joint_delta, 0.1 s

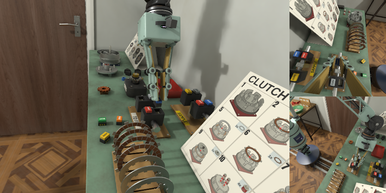R joints -6 55 71 -31 61 110, 992 -56 139, 0 -45 -89, -100 -3 1, 17. Torso joints 152. Camera 783 -545 403, 28 84 -47, 96 -25 11

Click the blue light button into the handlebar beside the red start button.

R500510492487505526483
